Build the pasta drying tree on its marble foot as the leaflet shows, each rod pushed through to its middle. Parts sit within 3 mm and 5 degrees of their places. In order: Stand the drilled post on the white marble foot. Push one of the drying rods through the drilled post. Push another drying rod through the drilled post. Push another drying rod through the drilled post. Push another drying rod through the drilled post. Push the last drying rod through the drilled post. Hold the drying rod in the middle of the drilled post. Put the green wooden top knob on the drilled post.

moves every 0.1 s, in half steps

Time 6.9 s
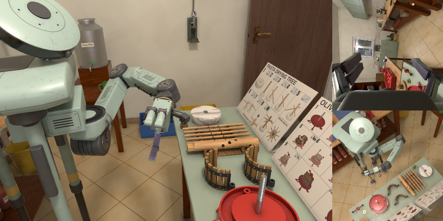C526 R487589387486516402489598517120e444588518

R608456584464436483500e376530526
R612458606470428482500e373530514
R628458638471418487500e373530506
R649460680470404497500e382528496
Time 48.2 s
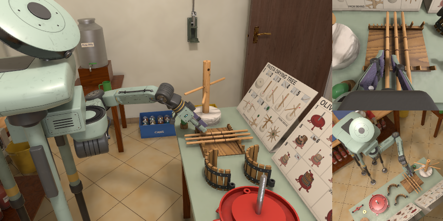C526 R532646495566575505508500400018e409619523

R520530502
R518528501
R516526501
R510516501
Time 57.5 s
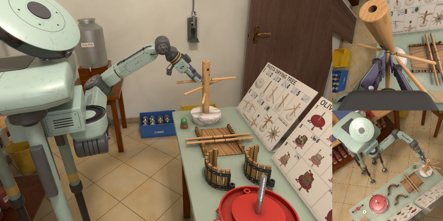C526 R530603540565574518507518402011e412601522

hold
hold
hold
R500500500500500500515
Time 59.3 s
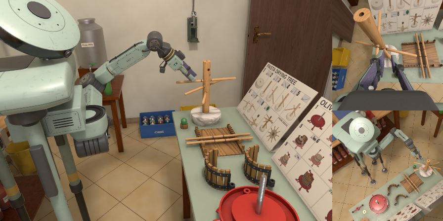C526 R523596527565574517507516402018e406597521

R502530397493502499500e490504499
R500542401490502499500e493514502
R496552405490500499500e493516502
R495566412490500499500e490522502
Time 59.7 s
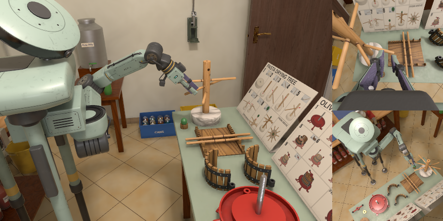C526 R523605506566574512507510401018e404599520

R495574421490500499500
R500584431490500499500
R504586440490500499500e502540507
R513594449492500500500e512538508
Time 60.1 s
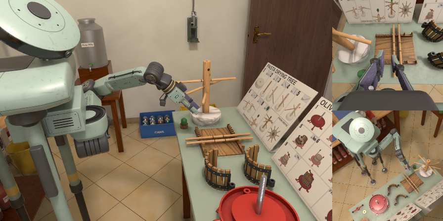C526 R523623492567574508508503400018e403606521

R522594460493500502500e521536509
R528584474494500500500e524538509
R531570485e526530508
R527550495
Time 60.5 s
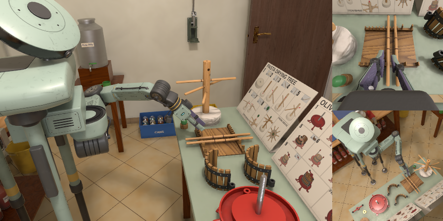C526 R529640487567574506508500400018e408613523

R520534500
R510516501
hold
hold
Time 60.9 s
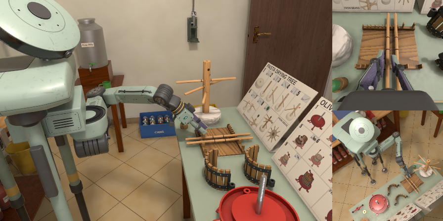C526 R531643487567574506508500400018e411615524

R507512501
R517524502500502500500
R520530502
R518528501
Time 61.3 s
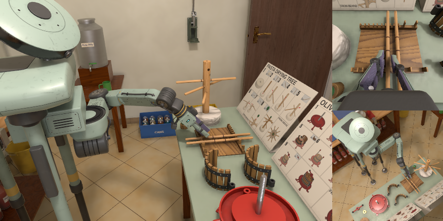C526 R534648488567574505507500400018e413618524

R517528500
R516526501
R510516501
hold
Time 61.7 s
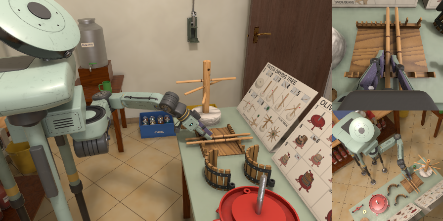C526 R537652488567574505507500400018e416621524

R500500500
R499500501500500500482
hold
hold
hold
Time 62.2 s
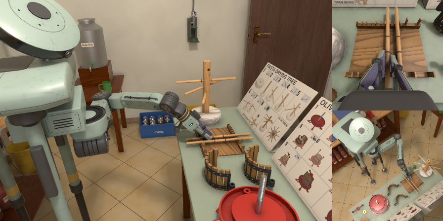C526 R537652488567574505507500400011e416621524

R500500500
hold
hold
hold
R489482500
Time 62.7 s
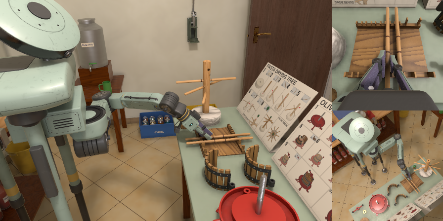C526 R537652488567574505507500400011e416621524

R477466501
R465452508500502500500e463470495
R457448517501506501500
R444448538500512503500
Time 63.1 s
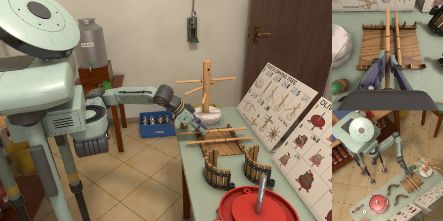C526 R530643490567574504506501400011e408616523

R434454558502516504500
R430460574503516506500
R431466578503516506500e429510476
R434472581503516506500e437512476
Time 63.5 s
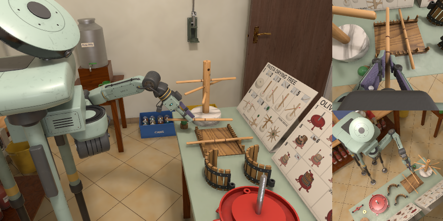C526 R516635503564577498494502400011e392617518

R436474585504516504500e451516479
R437474589504516504500e464510483
R440476589506516506500e476508488
R443474589507516504500e486500492
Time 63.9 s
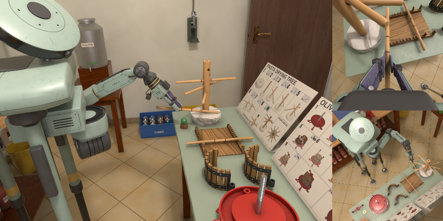C526 R504630519562578493484504401011e384620515

R443470592506516503500e493494496
R446468595506514503500e496490499
R451466592507514501500
R457460592506514500500
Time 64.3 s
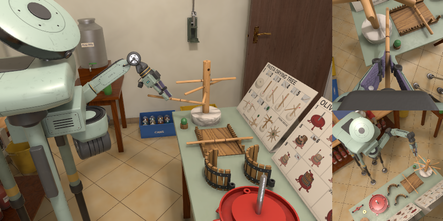C526 R491622541560579489471509405011e383618514

R460456592504514498500
R466450594506514497500
R473446590507516496500e540452516
R480438588506516494500e548440516
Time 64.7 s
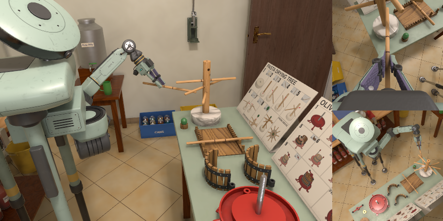C526 R484613557560578485462512408011e390612518

R485432585504516493500e567434520
R496430576503516491500e584432519
R509436561501516493500
R522454529501510496500
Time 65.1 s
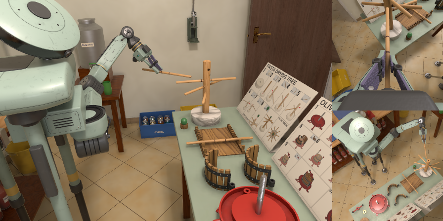C526 R481597576563574477450516415011e408598521

R533480501503504497500
R535494486
R532498484
R521500487
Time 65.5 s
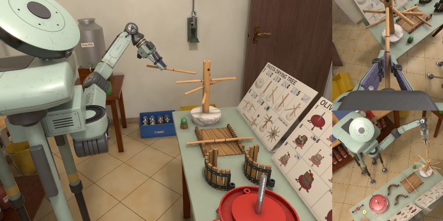C526 R488594574563574477448518416011e412597522

R513500493
hold
hold
hold
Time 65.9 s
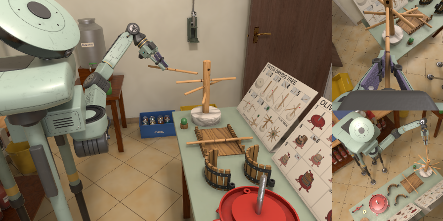C526 R490594573563574477448518416011e412597522

R514500491
R528498482
R532498481
R526498484e503498500
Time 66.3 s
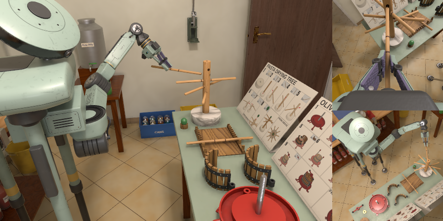C526 R495594570563574477448518416011e413598522

R522500485e500498500
R522500485
R525500485
R524500487
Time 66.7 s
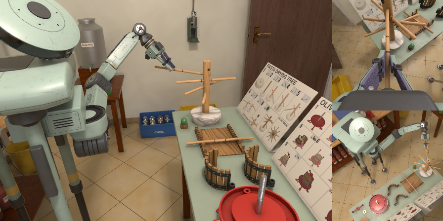C526 R500594567563574477448518416011e414598522

R515500490
hold
R500500500499500499500
hold
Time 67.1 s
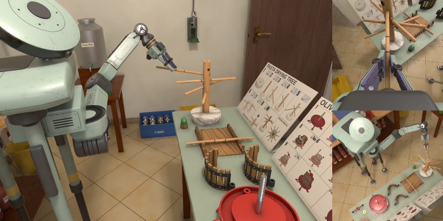C526 R501594566563574476448517416011e414598522

R504500498
R518500490
R535500478
R546502472
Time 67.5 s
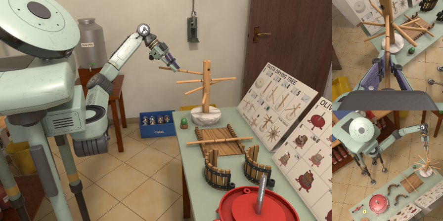C526 R506594563563574476448517416011e415599523

R550502470e517498502
R550502470e516496501
R549500469499500499500
R550500468
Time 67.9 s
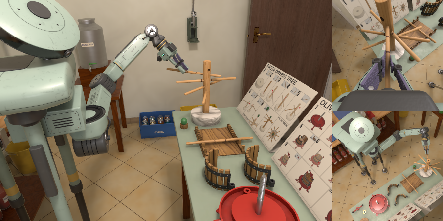C526 R516595557563573476448517416011e419599523

R552502469
R550502470
R550500470
R545500473
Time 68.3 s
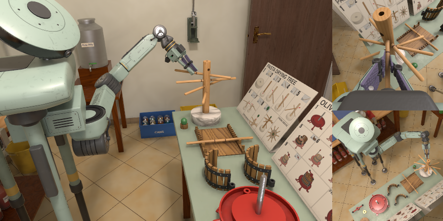C526 R527595551563573476448517416011e425599523

R539500476499502499500e523494499
R525502485
R514500491
hold
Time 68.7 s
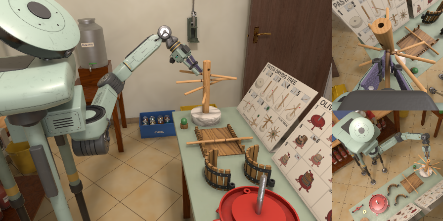C526 R532595547564573475448516416011e428599523

hold
hold
R500500500501500501515
hold
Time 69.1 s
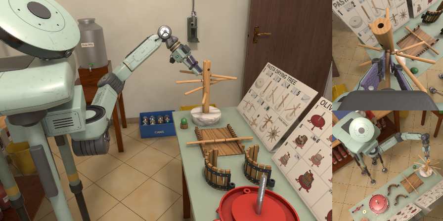C526 R532595547563573475448517417015e428599523

R500500500
hold
hold
hold
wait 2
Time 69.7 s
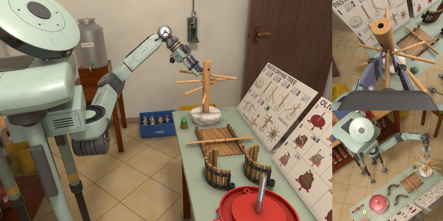C526 R532595548563573475448517417026e428598523

R487486505
R475470509500500500492
R466460507499498501500
R467464491499496504500
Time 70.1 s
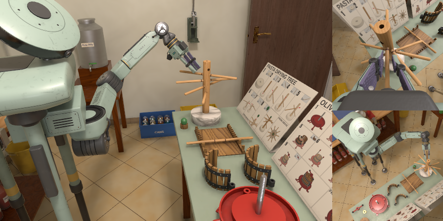C526 R528590549563573475448516416019e427596522

R478482454500488508500e459480494
R488502417502480513500e445484494
R495522395502476518500e447482491
R502534391500476520500e464480491
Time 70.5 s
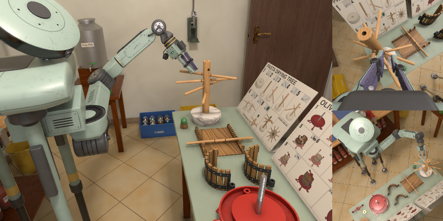C526 R524589534559579484458513410018e417592521

R506542392499476518500e479478491
R507546394498476517500e490472490
R509552398496476518500e500468489
R512558401498478520500e514464488
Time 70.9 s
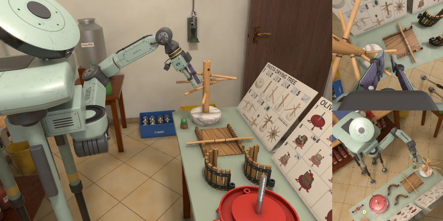C526 R526599512550586493473508404018e414586519

R516564408496478521500e537480496
R519568410495476520500e552494503
R522574416496474518500e565508507
R525578422496474518500e574516507
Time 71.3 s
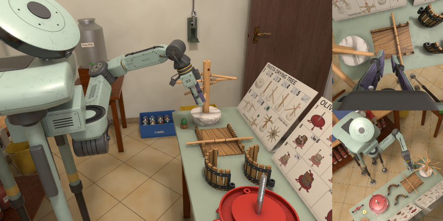C526 R529612495539592499488504401018e424584519

R527584434495476517500e569512503
R527590443495478514500e564506497
R522588460496484510500e548510499
R514578477499490507500e530518503
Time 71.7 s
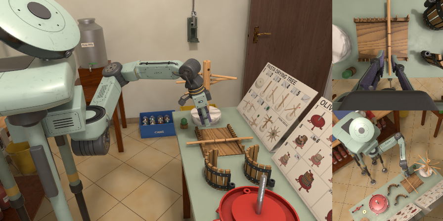C526 R534630482528596502505500400018e437586519

R508558491e516516504
R506542497
R503520500
R500508500
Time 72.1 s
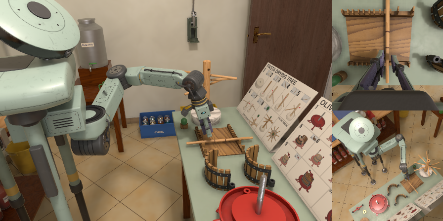C526 R536642480526597502508500400018e440589519

hold
hold
R501514501
R501528501
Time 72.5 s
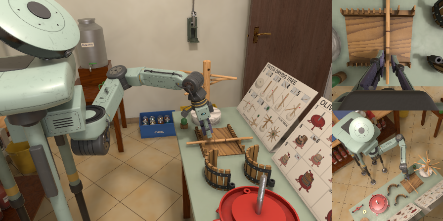C526 R536644480526597502508500400018e440590520

R503536500
R503536500
R503532500
R503530500e500508503
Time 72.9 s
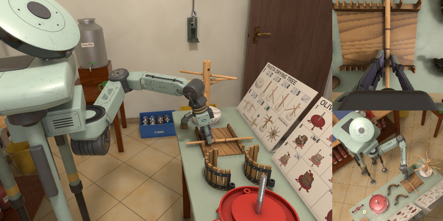C526 R537651480526597502508500400018e441594521

R501518501
hold
R500500500
R500500500499500501482
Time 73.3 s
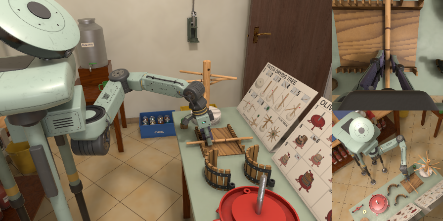C526 R537653480526597502508500400018e441594521

hold
hold
hold
hold
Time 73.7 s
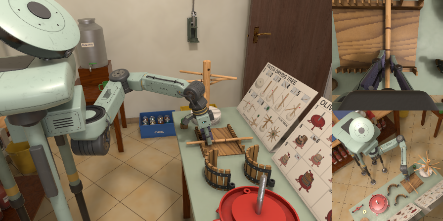C526 R537653480525597502508500400011e441594521

hold
hold
hold
R497480500
R497458500499500499500
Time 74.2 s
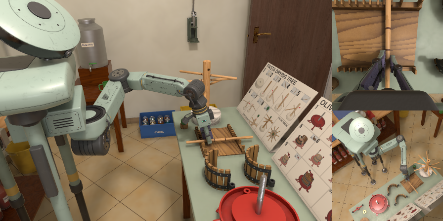C526 R537650480525597502508500400011e441594521

R500446497496492499500
R503448494493484496500e494478494
R508452488490476493500e494478494
R511456486486470492500e493482496
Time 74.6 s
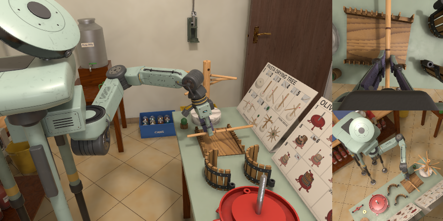C526 R538639478529596499521493402011e440589520

R514462486484466490500
R514466486486466489500
R515468484487466488500
R517468483487466488500
